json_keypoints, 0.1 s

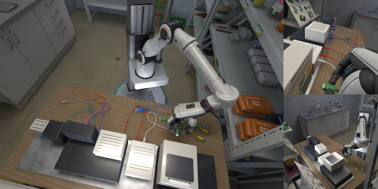R 671 5 106, 34 -22 -91, -50 -87 2, 2, tips 25 49 155, 26 81 157, 9 64 89, -14 61 80, -31 59 73. Base. Camera 866 -269 810, -54 18 -82, 23 97 5
{"arm": {"points": [629.6, 31.4, 215.2, 676.4, 14.9, 105.4, 665.1, -4.6, 105.8], "thumb": [24.6, 49.0, 154.7], "index": [25.5, 81.3, 157.2], "middle": [9.2, 64.4, 88.9], "ring": [-14.3, 60.8, 79.8], "little": [-30.8, 59.4, 72.5]}, "base": [0.0, 0.0, 0.000]}

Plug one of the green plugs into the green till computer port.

{"arm": {"points": [638.8, 27.4, 206.1, 686.1, 10.9, 96.5, 676.1, -6.6, 96.7], "thumb": [27.5, 71.7, 143.5], "index": [30.6, 59.2, 144.1], "middle": [9.2, 64.4, 88.8], "ring": [-14.8, 60.6, 79.8], "little": [-30.5, 59.1, 72.7]}, "base": [0.2, 0.0, 0.001]}
